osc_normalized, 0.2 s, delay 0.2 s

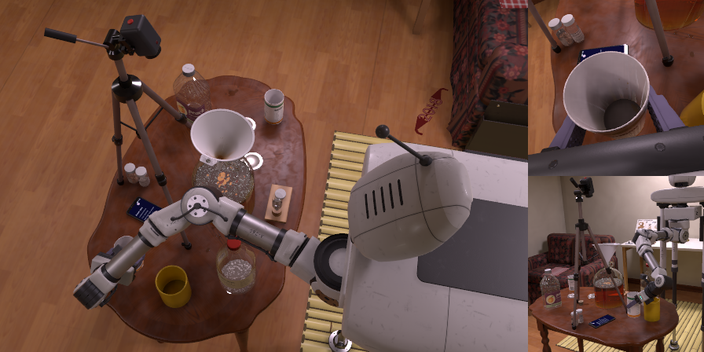R 816 -60 137, -6 -77 -64, -99 12 -4, 65. Base. Camera 320 482 1639, 10 -50 -86, -98 -20 0

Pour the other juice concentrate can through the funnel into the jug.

[0.001, -0.002, -0.094, 0.000, 0.000, 0.000, -0.01, 0.000, 0.000, 0.000]
